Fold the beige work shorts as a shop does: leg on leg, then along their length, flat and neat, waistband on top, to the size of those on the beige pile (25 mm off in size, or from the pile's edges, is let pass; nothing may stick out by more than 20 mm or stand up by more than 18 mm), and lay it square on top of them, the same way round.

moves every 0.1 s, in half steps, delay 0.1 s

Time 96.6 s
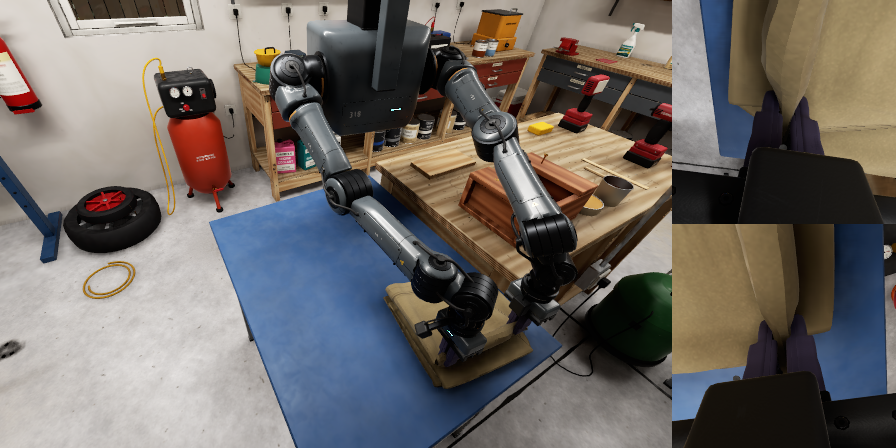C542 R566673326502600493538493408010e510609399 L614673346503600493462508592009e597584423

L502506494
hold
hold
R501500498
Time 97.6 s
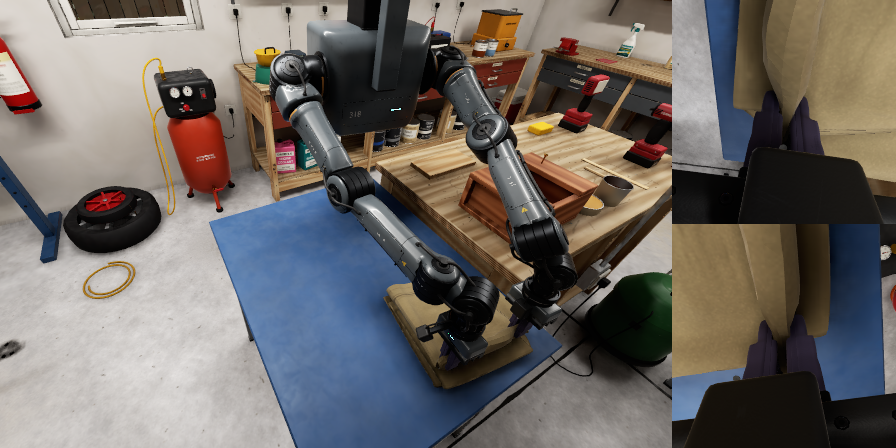C542 R566674326502600493538493408010e510608399 L614674345503600493461508592009e596585423

hold
R500500500
hold
hold
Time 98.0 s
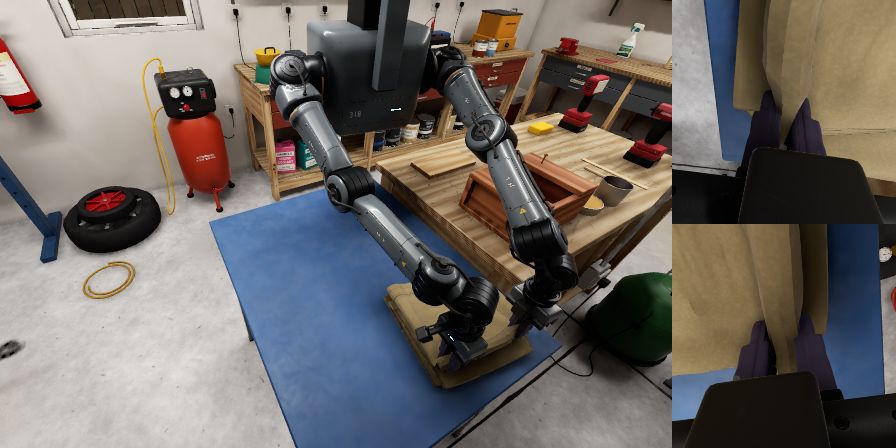C542 R566674325503600494538493408018e510608399 L614674345502600494461507592019e596585423

hold
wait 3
R500500500500500500510 L500498500500500500510
R500498500
R500496500500500500522 L500496500500500500522e508488499
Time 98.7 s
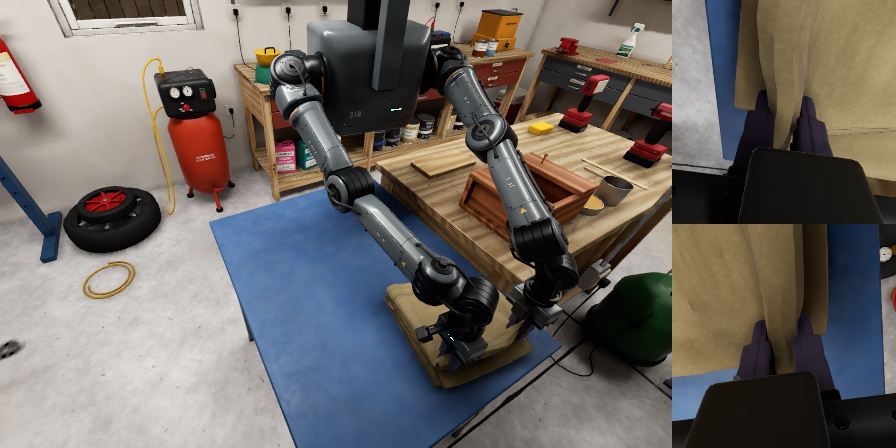C542 R566674325503600494538493408018e510608399 L614674345502600493462507592018e596585423

R500494500 L500494500
R500492500500500500520 L500492500500500500523
R500492500 L499492502
R500494500500500500512 L500492500500500500512
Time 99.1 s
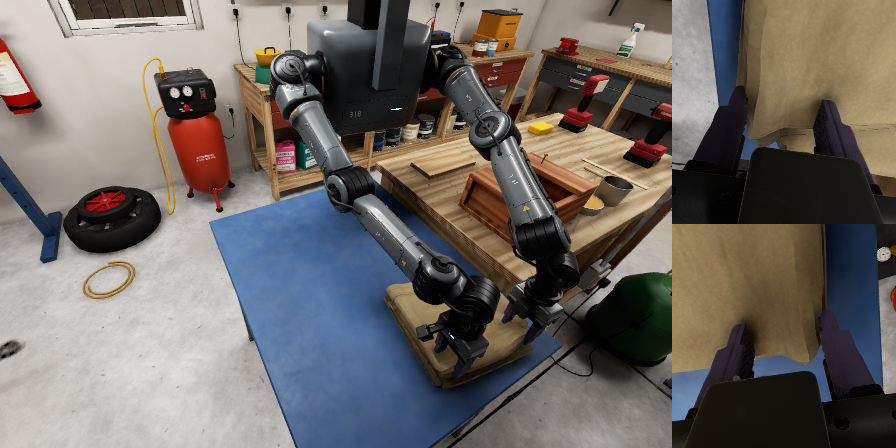C542 R566672325503600494538493408052e510608399 L614672345502600494462507592052e598583423

R500494500
R500496500500500500506 L500496500500500500506
R500498500
hold
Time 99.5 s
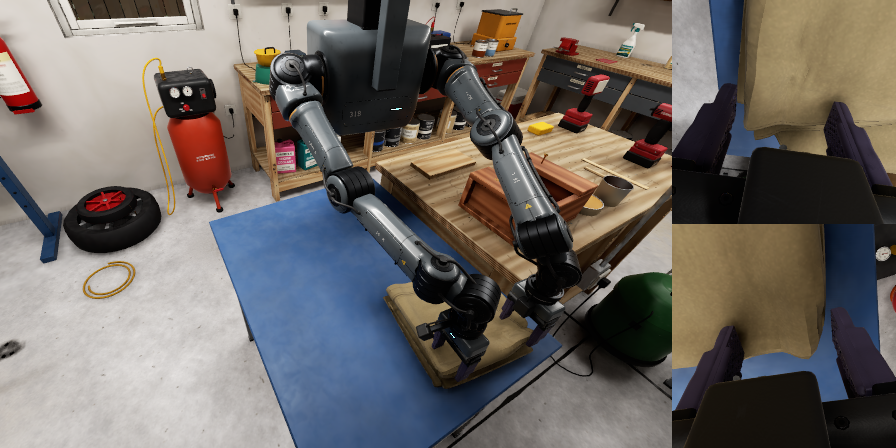C542 R566672325503600494538493408070e510608399 L614671345502600494462507592070e598582423

hold
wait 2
R500490503 L499492502498500499500
R499478504497500500500 L497480503
R498472506 L501470506498500499500
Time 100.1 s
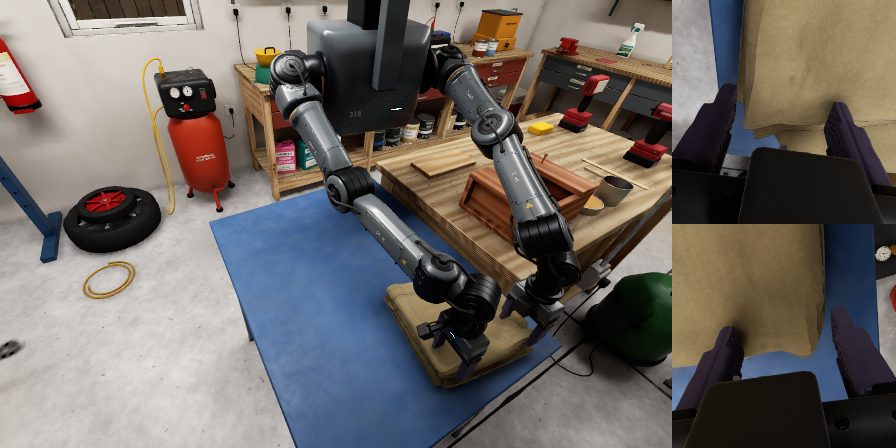C542 R566670326503600493538493408070e509610400 L614670345503600493462508592070e600579423

R496470507497500500500 L499468507497502497500
R496466507496500499500 L497466510496502499500
R495466512496500499524 L495464512496500499524
R493466515494500498500 L495464516494500498500
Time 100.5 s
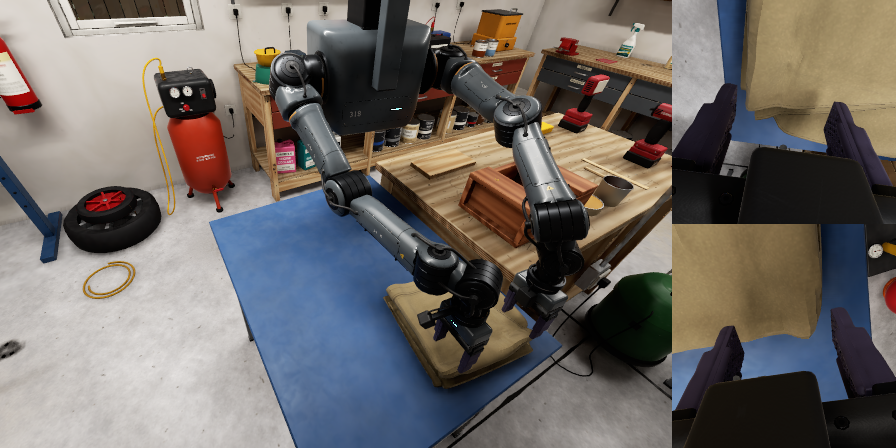C542 R566663327503599490538489408070e508615403 L614663347504599490462511592070e613571425

R490464518494498498500 L494464521494500498500
R487464523493500496500 L496462527494500498500
R484462526493500496500 L496462530494500498500
R482464529493500496500 L495464535493500496500
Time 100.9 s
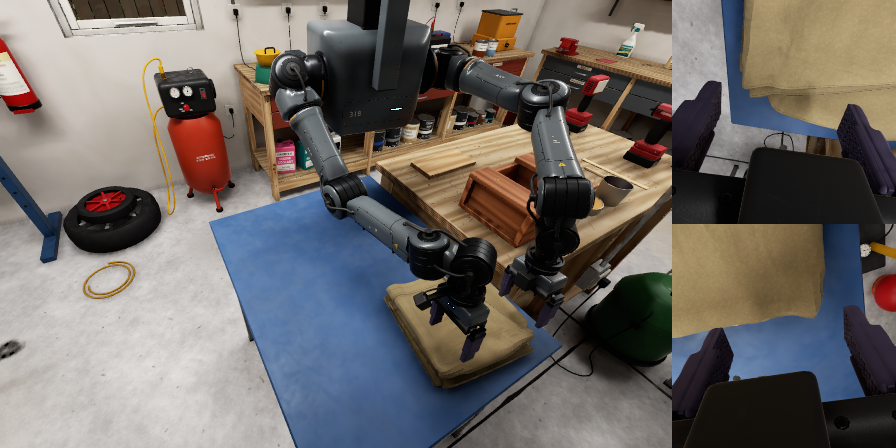C542 R563655332506599485538483409094e507622409 L613655352506599485463516591094e626563431

R482466532490500497500 L495466537493500496500
R481468533488500495500 L494466539493500496500
R479470535491500495500 L494470539494500498500
R479474532491500495500 L494474539494500498500
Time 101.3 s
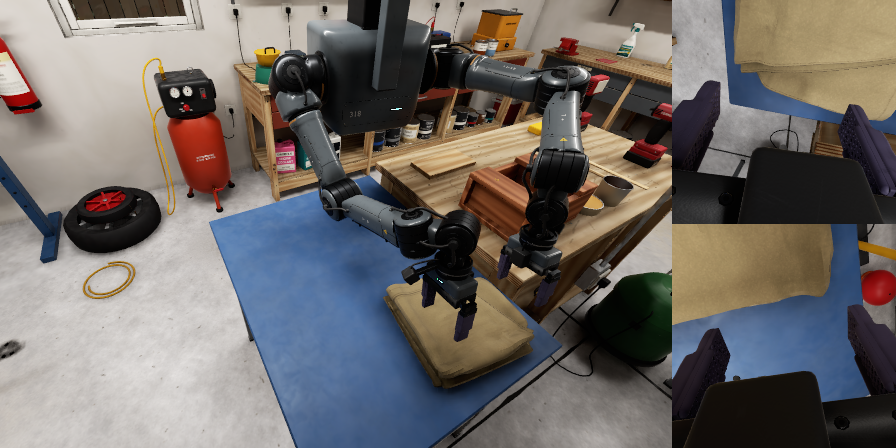C542 R559647339509597477537475411094e506630418 L612647360509597479463523590094e637558438

R480476530490500497500 L494476539494500498500
R481480533490500497500 L494478539494500498500
R481482533490500497500 L494482539494500498500
R481484533490500497500 L492484538494500498500
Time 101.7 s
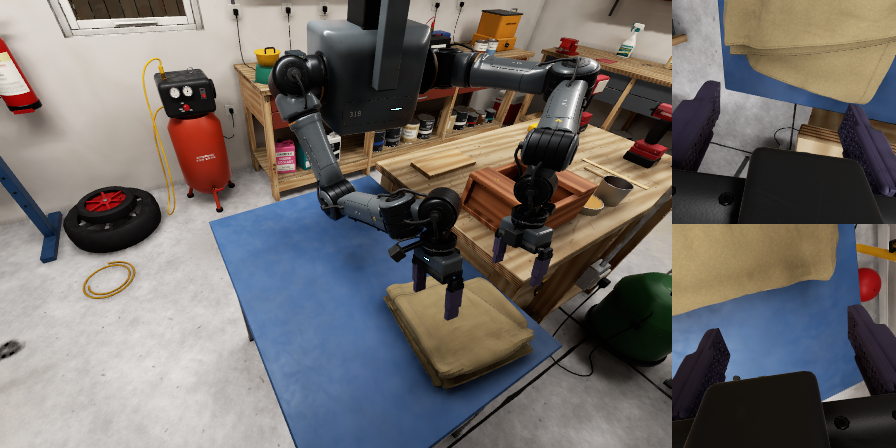C542 R554642346513594469536467413094e504636425 L610642369511596474463528589094e644555445

R482484532493500496500e480524528 L494484536494500498500
R483488530493500496500e474524522 L493486533494500498500
R484490526493500496500e477520522 L495490532496500499500
R485492524493500496500e484516523 L494492529497500497500
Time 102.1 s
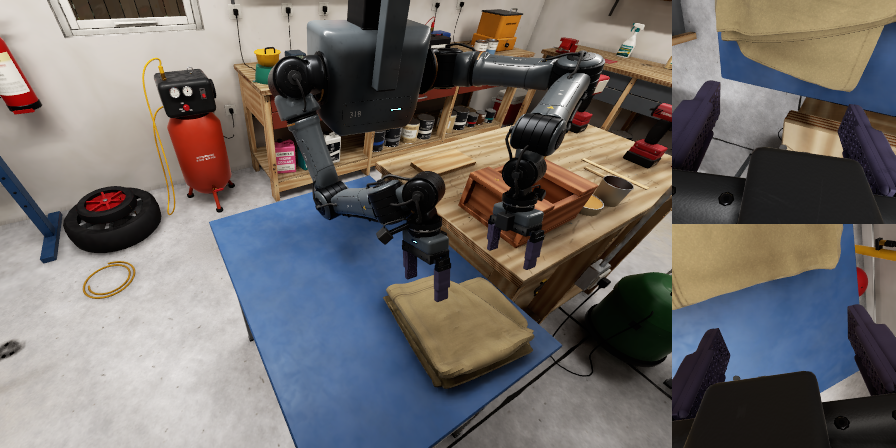C542 R550639353515592463535460416094e499641431 L609638376513594470464533587094e648554450

R488494521494500498500 L495494525498500499500e505486509
R493496512 L497498513e504484508
Le500492503
R501500498500500500500 L501500498500500500500
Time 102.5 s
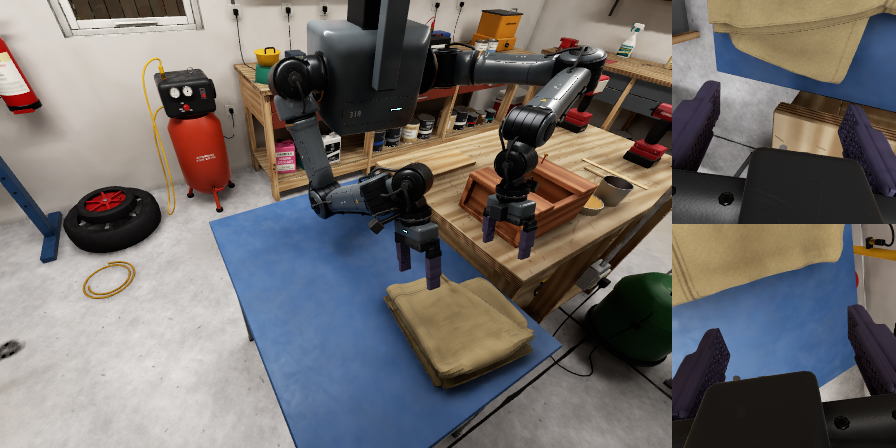C542 R548637356516590460535457417094e498643434 L608638381513594468464534587094e649551451

hold
R500500500500500500460 L500500500500500500460
R500500500500500500460 L500500500500500500460
R500500500500500500460 L500500500500500500460
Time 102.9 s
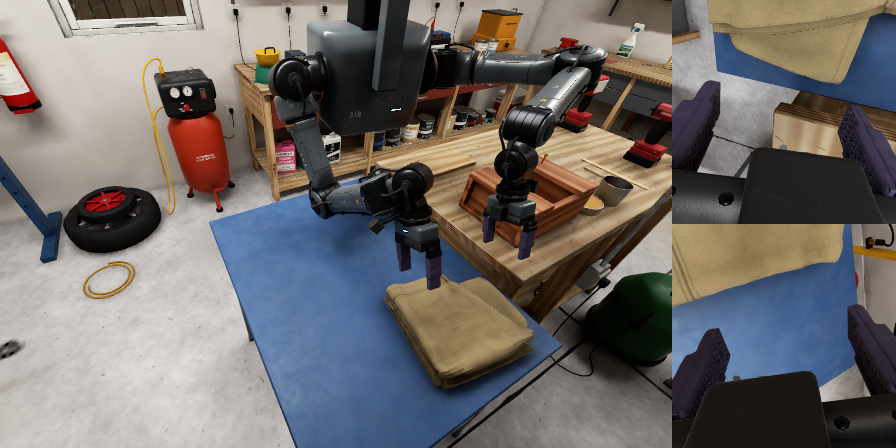C542 R548637356516590460535456417094e497643434 L608637381513594468464534587094e649551451

hold
R500500500500500500460 L500500500500500500460
R500500500500500500460 L500500500500500500460
R500500500500500500460 L500500500500500500460
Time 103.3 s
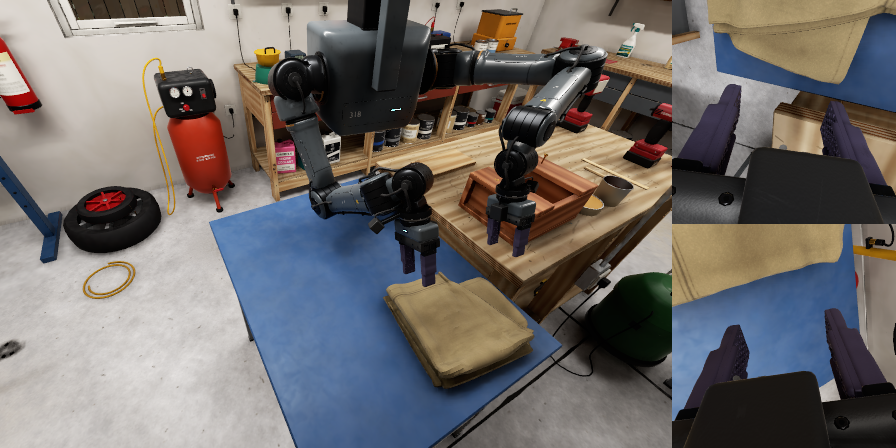C542 R548637356516590460535456417049e497643434 L608637381513594468464534587050e649551451

R500500500500500500460 L500500500500500500460
R500500500500500500473 L500500500500500500472
hold
hold
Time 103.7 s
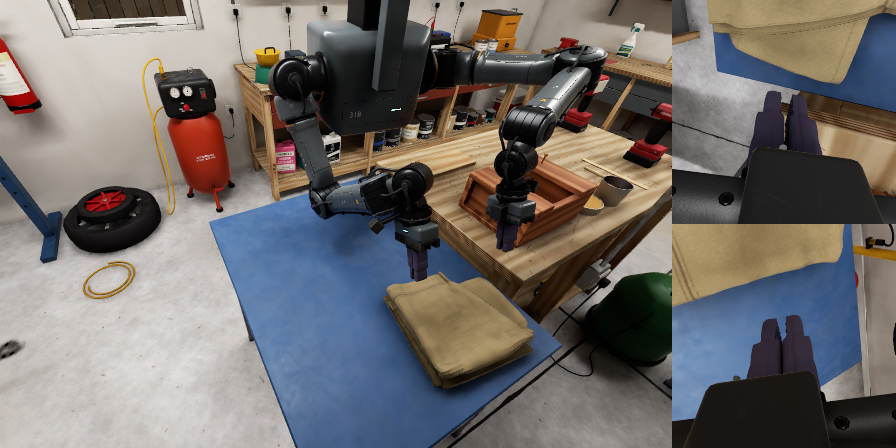C542 R548637356516590460535456417000e497643434 L608637381513594468464534587000e649551451

hold
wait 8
R505504491502500501500 L504502493
R511506483 L507504482502500501500
R513506477504500501500 L507506475
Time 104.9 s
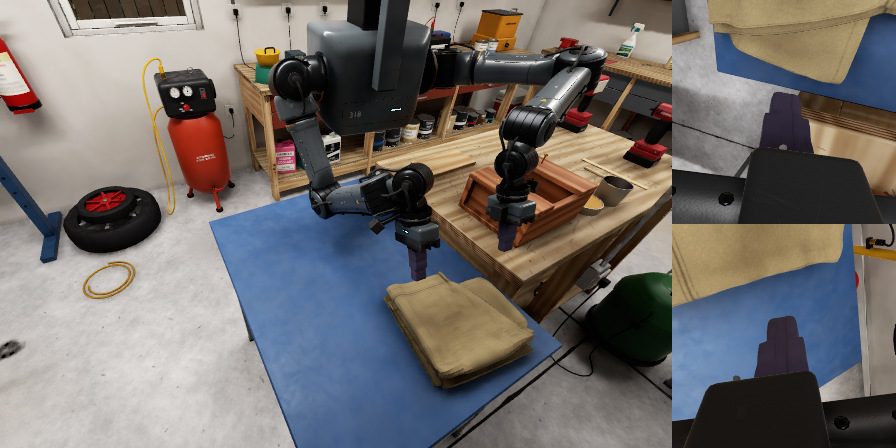C542 R549638355516590460535457417000e498642432 L608638380513594469464534587000e648552451

R515508476504500501500 L507508472503500500500
R516510474504500501500 L508512471504500501500
R516512471506500502500 L510514469
R520514470506500502500 L509514466503500503500
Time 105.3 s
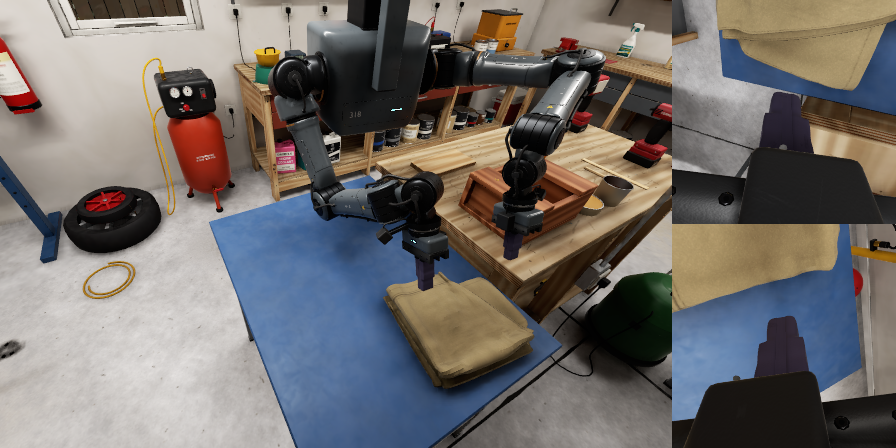C542 R552640350515592464535461415000e500639427 L610640373512595471464531588000e646554447

R521514468506500502500 L511514465
R518516468506500502500 L511516465504500501500
R518518468507500504500 L511518465504500501500
R518522468507500504500 L509520464503500503500
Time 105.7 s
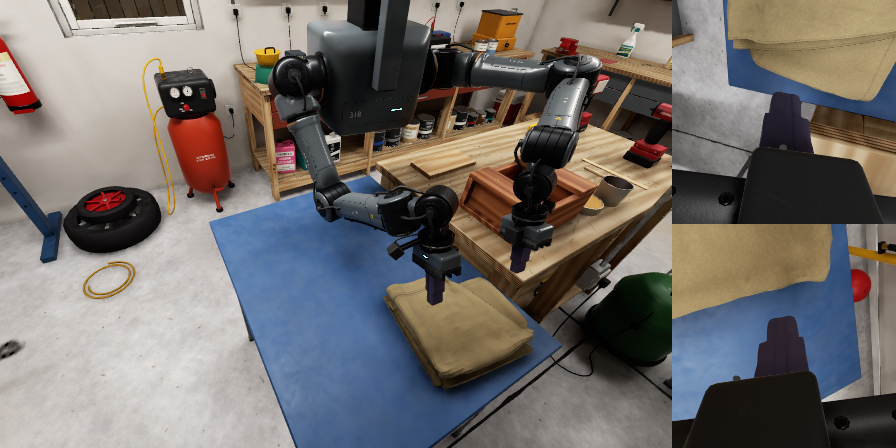C542 R557644343513594468536466413000e502634421 L613643366511596474463528589000e641556443

R519522467507500504500 L511522465503500503500
R521524468507500504500 L511524465504500501500
R521524468509500502500 L510524462504500501500
R521526465510500503500 L510526462506500502500
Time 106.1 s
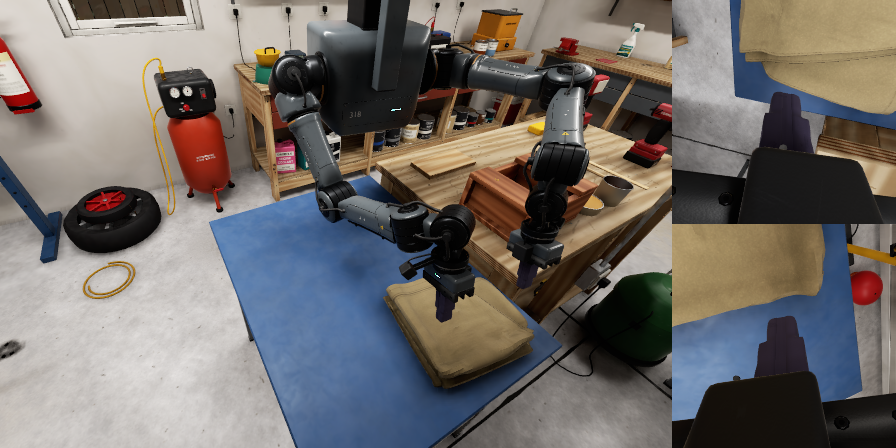C542 R561649336510596474537472411000e505628413 L615648358510597477463525590000e635560437

R521528465512500505500 L510528462506500502500
R522530467512500505500 L509530464504498501500
R520530470510500503500 L508532465504498501500
R516532474509500505500 L508534468503500503500
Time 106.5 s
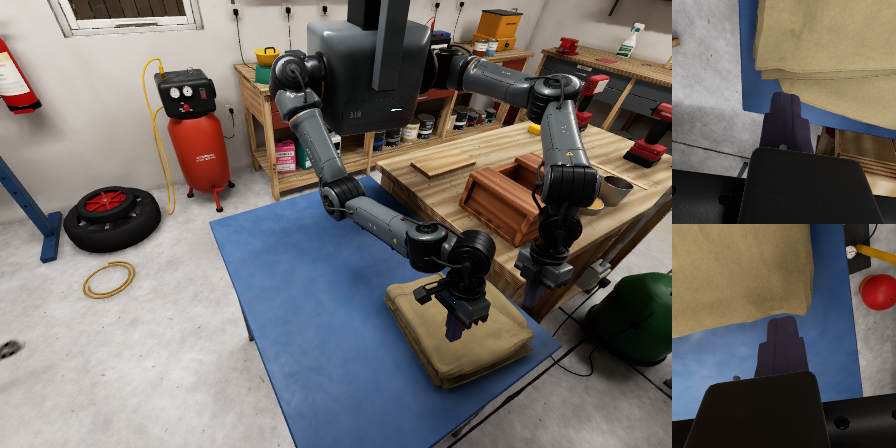C542 R566655328507598483538482409000e508618405 L617655349508598481462520590000e625566430

R513534477507500504500 L507534472503500503500
R511532483504500501500 L508534481
R507532488503500500500 L504532485
R505534491 L503534490500500500500
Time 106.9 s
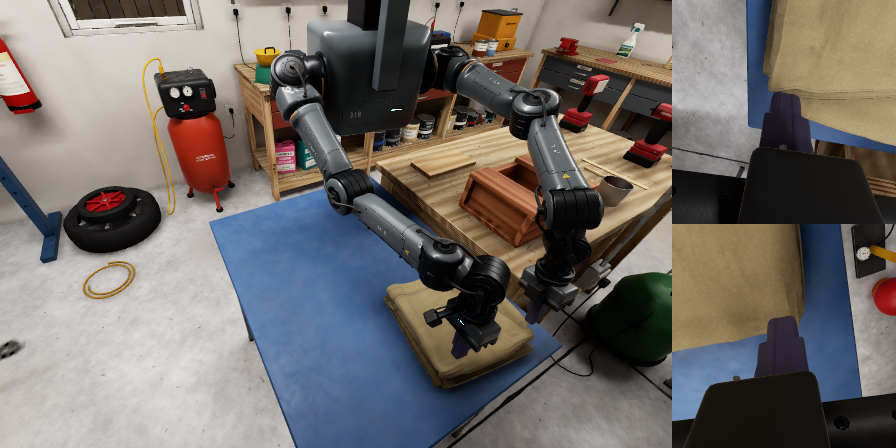C542 R569662323505599488538487408000e510609400 L619662344507598483462518591000e615573426

R504532493 L502532491
R502530494 L502530494
R503530497 L503530497
R501528498 L503528497
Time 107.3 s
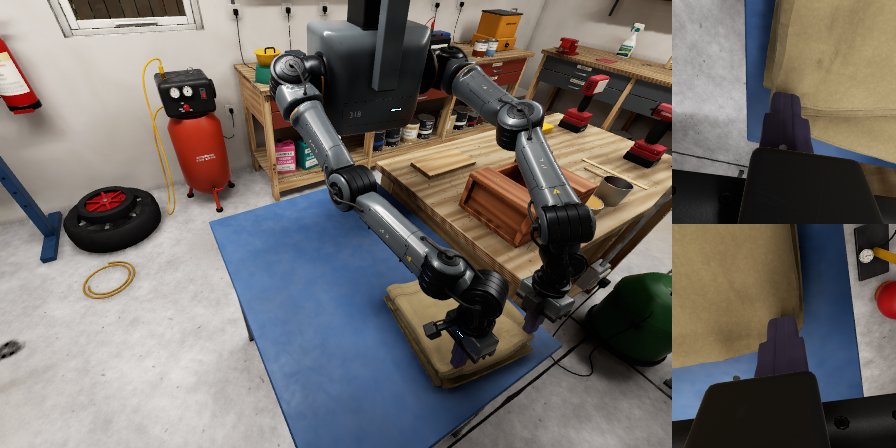C542 R569670322505599489538488408000e511606398 L619669342506598484462518591000e609579425

R501522498 L501524498
R500514500 L500514497
hold
hold
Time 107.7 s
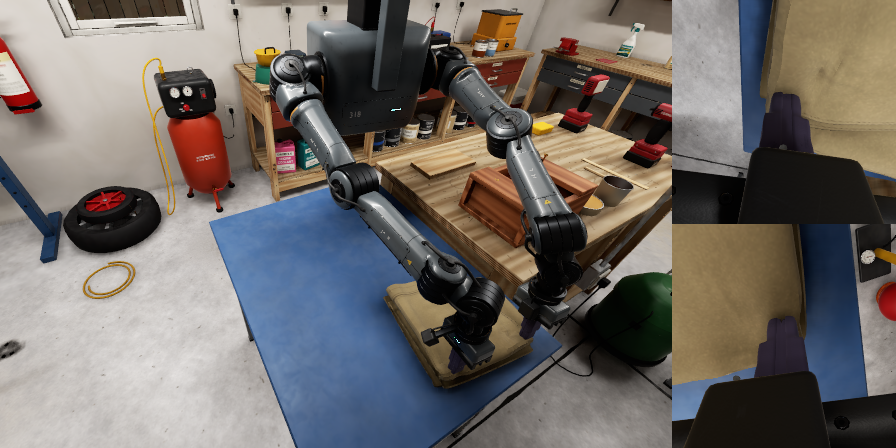C542 R569674322505599489538488408000e512605398 L619673342507598484462518591000e605582424

hold
R500502500 L500502500
R498506499 L500506500
R500510500 L500510500
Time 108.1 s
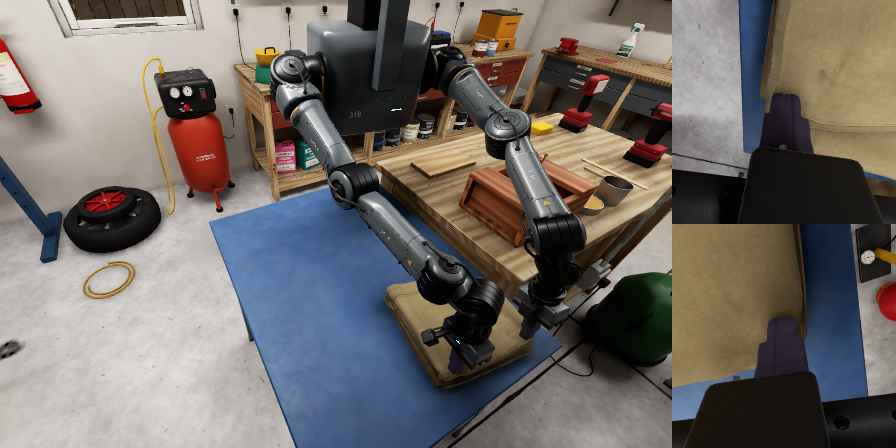C542 R569674322505599489538488408000e512604398 L619674342507598483462518591000e605582424

R501510498 L501510498
R501510498 L501510498
R501510498 L500512497
R500512500 L500512500
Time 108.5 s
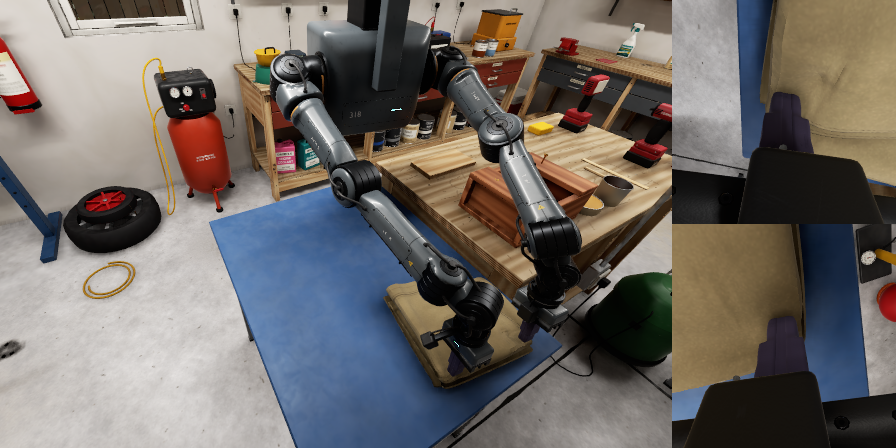C542 R570676321505599489538487408000e513602397 L620676342507598483462518591000e601585424

R500512500 L498512499
R500512500 L501512498
R500512500 L501512498
R499512502 L501514498
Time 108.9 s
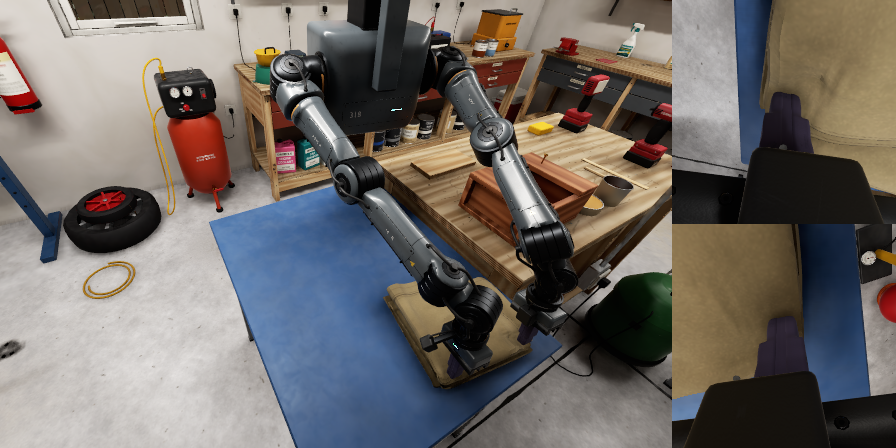C542 R570679321505599489538487408000e514598396 L620678341507598483462518591000e599588424

R499508502 L500514500
R499508502 L499512502
R497508503 L499510502
R497508503
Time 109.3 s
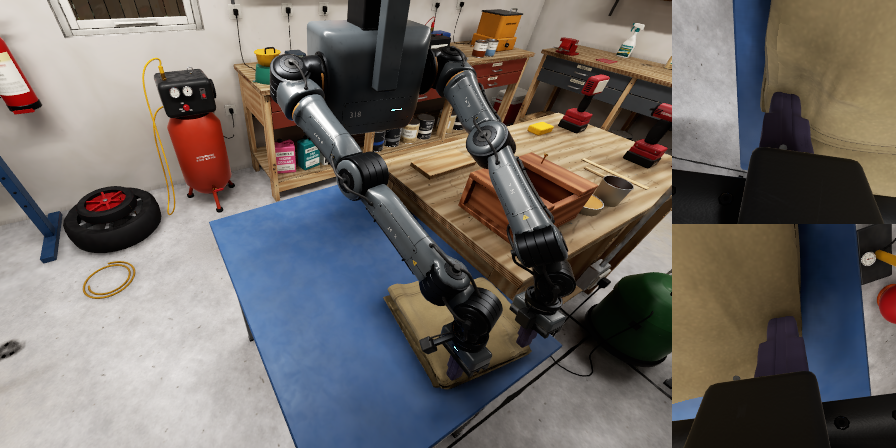C542 R570679321505599488538487408000e516596396 L620680341507598483462518591000e598590424

R496508505 L500508503
L500510503
hold
hold
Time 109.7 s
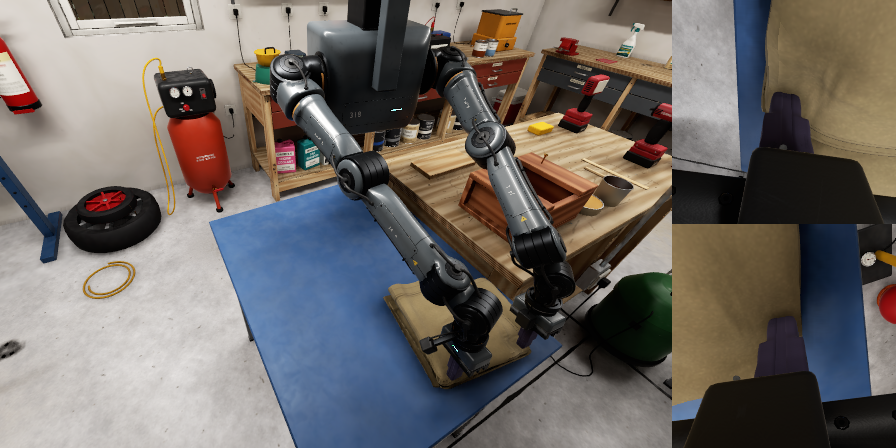C542 R570680321505599488538487408000e516596396 L620681340507598483462518591000e598590424

hold
R497496503 L501496506503500500500e510488500
R496486505502500501500 L499484507
R496478505 L499474507
R496474505502500501500 L496468507
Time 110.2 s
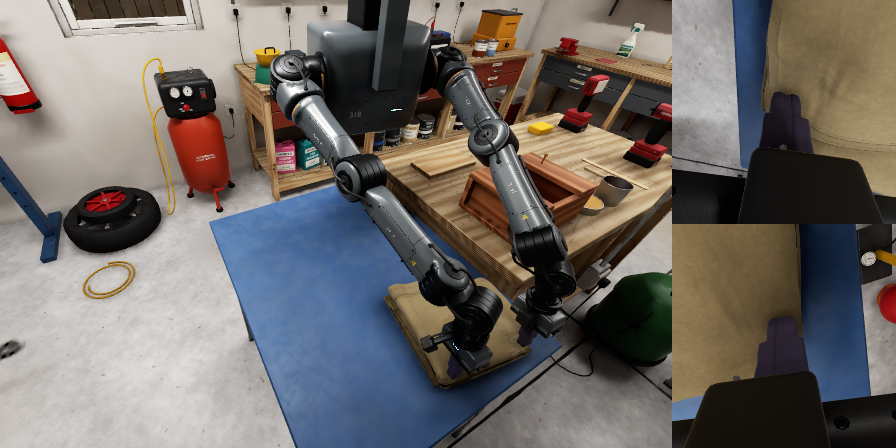C542 R570677321505599489538488408000e513600396 L620678341507599484462517591000e601585424

R496468505 L496462507
R496462505 L496458507
R494460508 L498456509
R495456509497500500500 L498454512500500500500
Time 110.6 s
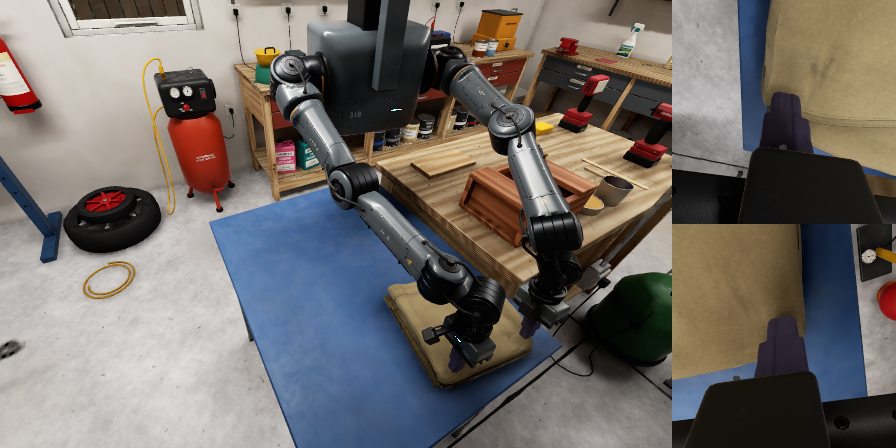C542 R569670322504599489538488408000e510607398 L619670343507599484462517591000e611575425

R494452511494500498500 L499452514498500499500
R493452512494500498500 L497452516497500497500
R490456512494500498500 L498454519496500499500
R490456515493500496540 L499454520496500499540
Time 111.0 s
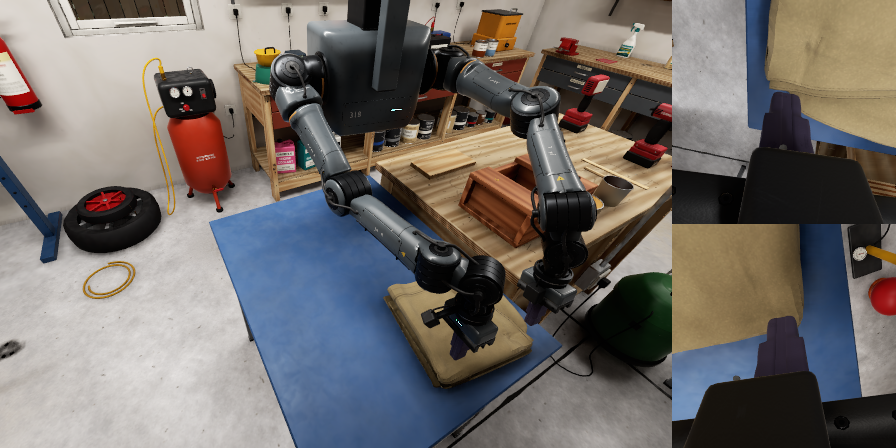C542 R567660325506599485538484409000e508614402 L619660346508598482462520591000e622566429

R486462520493500496540 L501456527497500500540
R484466523494500498540 L499460533497500500540
R480470528494500498540 L500464538497500497540e544464531
R479470532494500498540 L500466541497500497540e542462534
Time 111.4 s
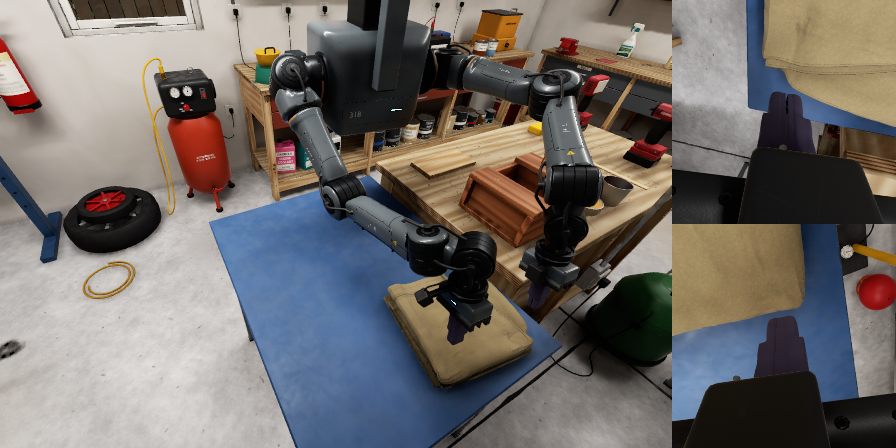C542 R564651329508598479537478410012e507622408 L618650352509597479462523590015e632558435

R476474535494500498540 L500468547496500499540e543470535
R475476537494500498540 L502470548496500499540
R475478537494500498540 L502472545497500497540
R475482537493500496532 L501476542498500499529
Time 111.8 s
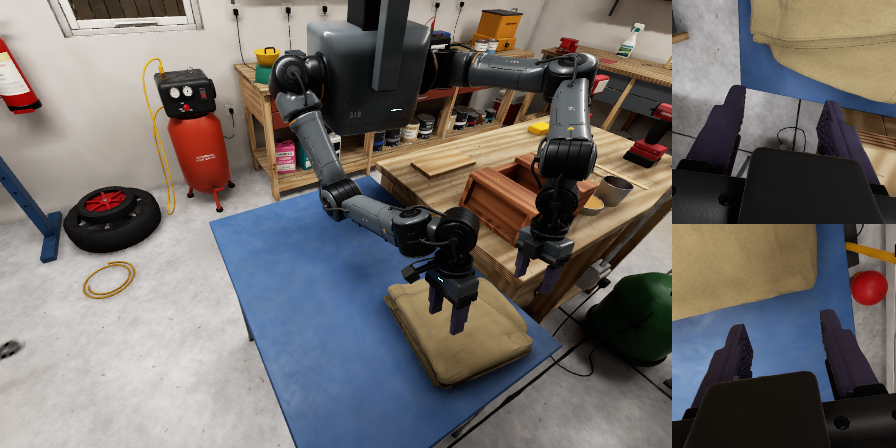C542 R559645337510596474537472411069e506630417 L619643362511596476463526589072e641552443

R476482535491500498500 L503480541497500500500
R479484535493500499500 L505482541
R481486533494500498500e487524531 L507484539498500499500
R480486530494500498500e483524530 L506486536
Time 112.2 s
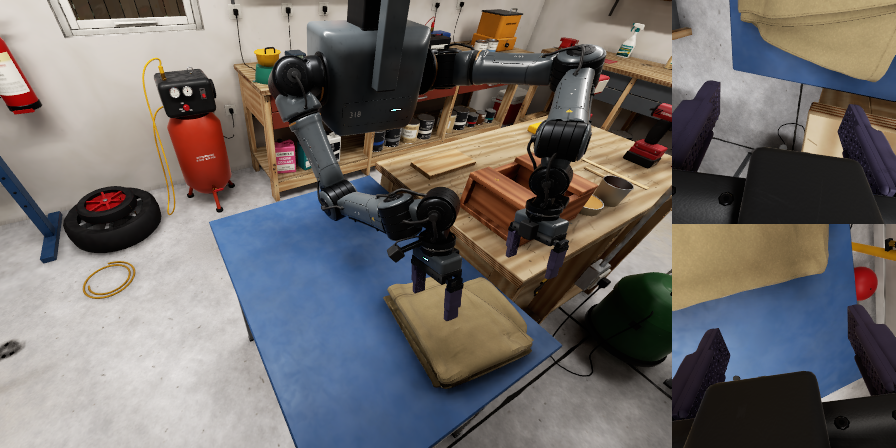C542 R554641345512594469536466413094e504636425 L620638371511596474463528588094e648550450

R480488530494500498500e481522526 L505490535498500499500
R483490530494500498500e478520523 L505492532
R484494526494500498500 L504494529498500499500
R487496523 L505494522
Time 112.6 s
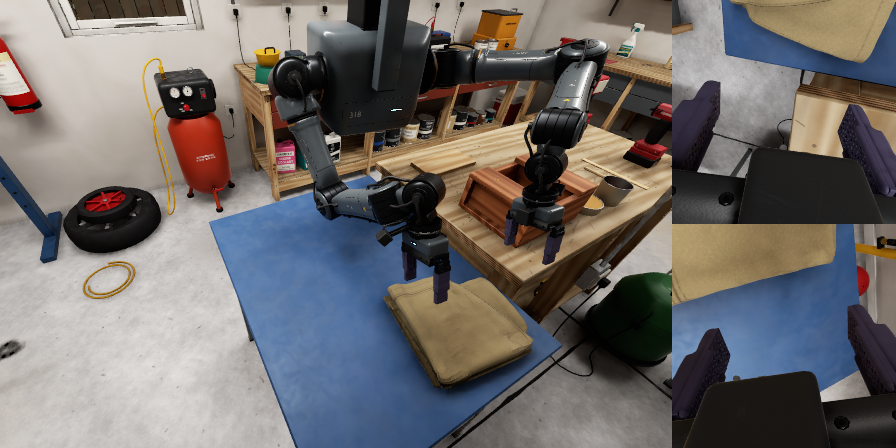C542 R550639352514592464536461415094e500640430 L621636379512595473463530588094e652548456

R493498512498500499500 L503496513
hold
R498498499
hold
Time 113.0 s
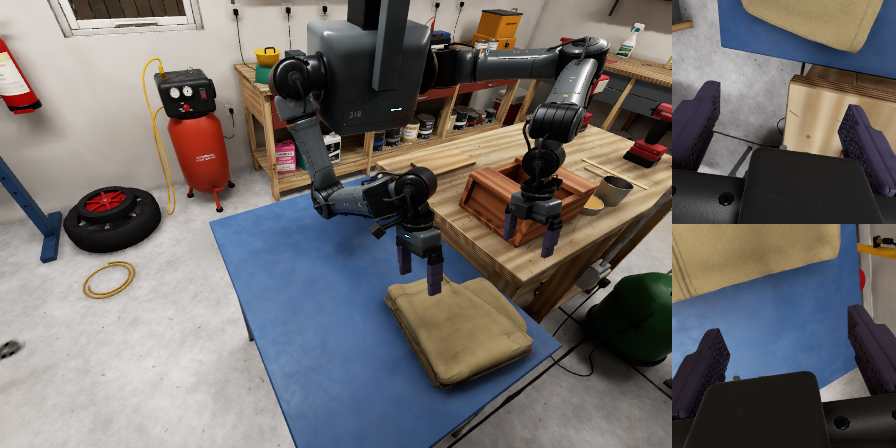C542 R548638354515592463535460415094e499641432 L621636381512595472463530588094e653548458

B499500500
B491498500
B478494500
B464490500
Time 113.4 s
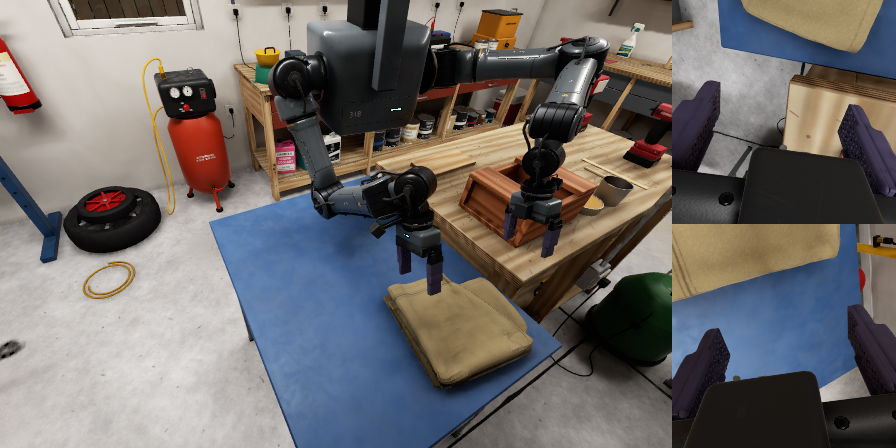C542 R547638355515591463535460416094e497641436 L620635382513595472463531588094e650548461

B453487500
B447485499
B447485499
R500500500 B453487500
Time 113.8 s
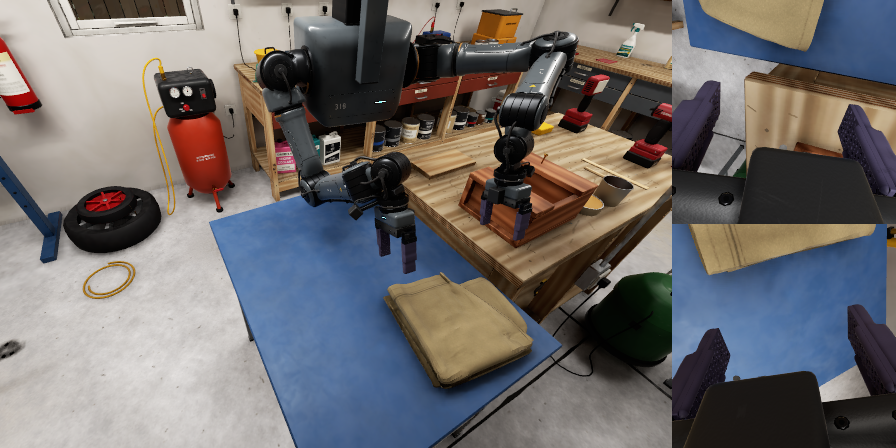C542 R534638373515592463535460415094e483641454 L607636400512595472463530588094e637548479

B464490500
B478494500
hold
hold
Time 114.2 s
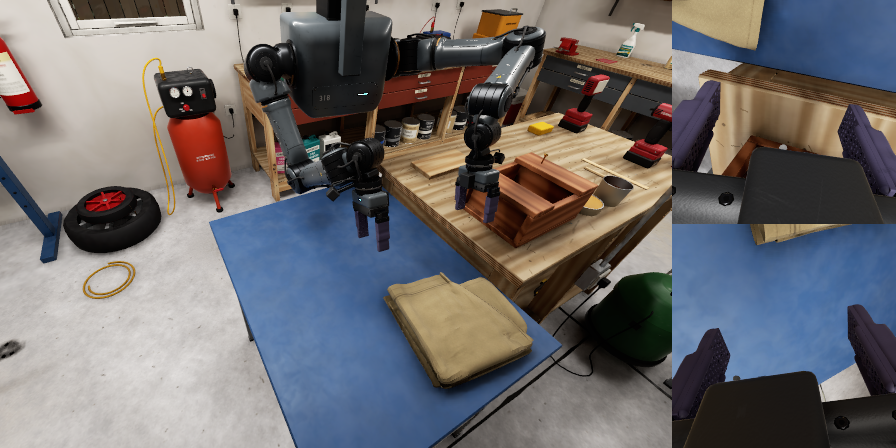C542 R525638386515592463535460415094e477641463 L598636413512595472463530588094e630548488

B500500500
hold
hold
hold
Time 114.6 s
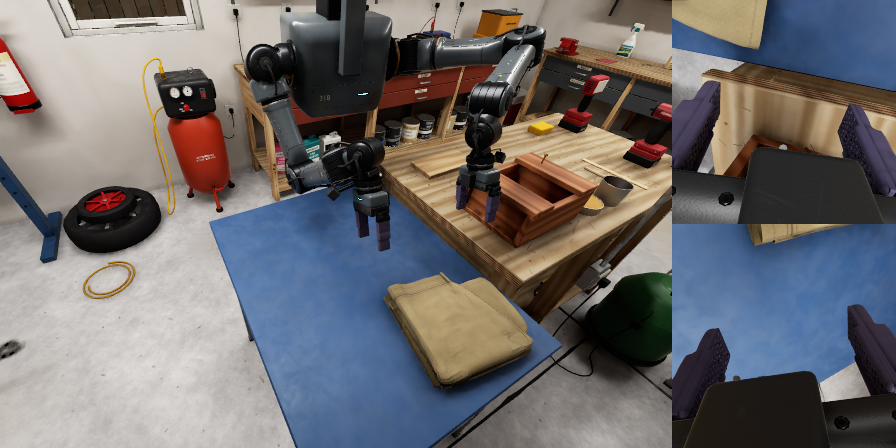C542 R525638385515592463535460415094e477641463 L598636412512595472463530588094e630548488

hold
hold
hold
hold
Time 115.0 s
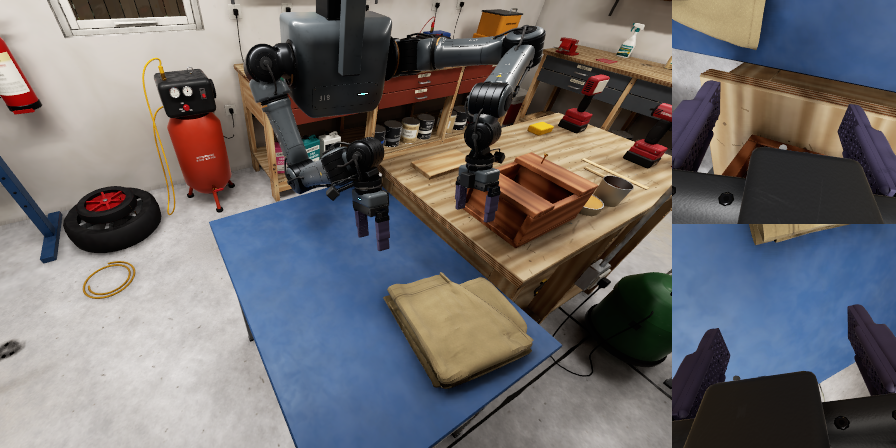C542 R525638385515592463535460415094e477641463 L598636412512595472463530588094e630548488

hold
hold
hold
hold
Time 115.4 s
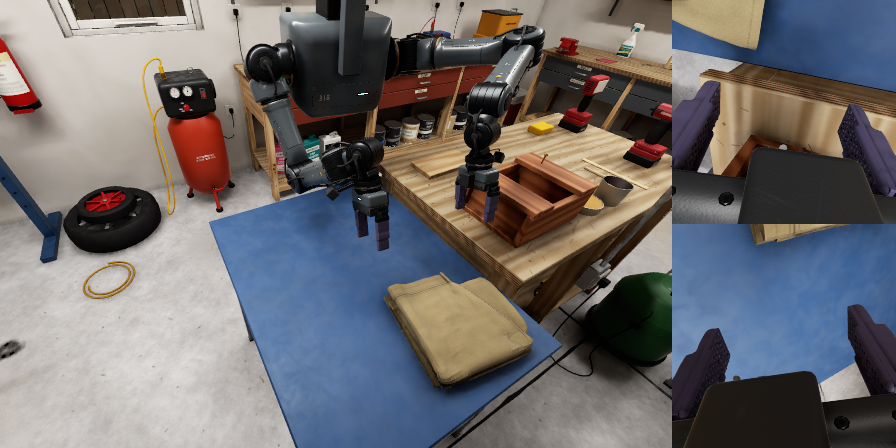C542 R525638385515592463535460415094e477641463 L598636412512595472463530588094e630548488

hold
hold
hold
hold
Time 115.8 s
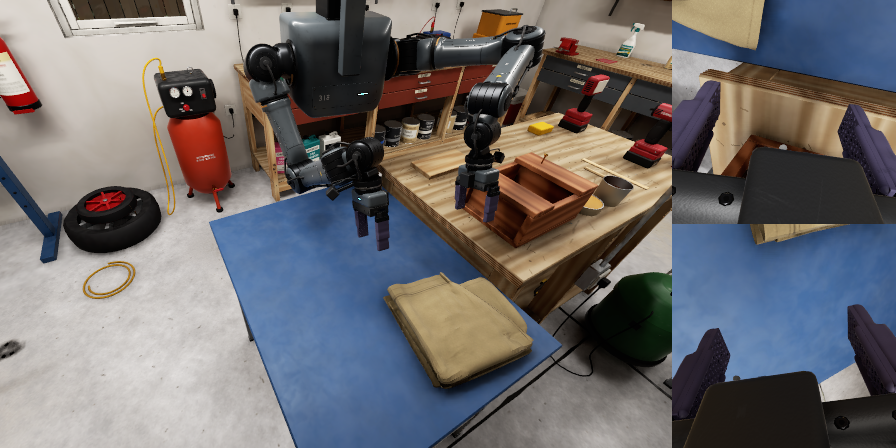C542 R525638385515592463535460415094e477641463 L598636412512595472463530588094e630548488

done
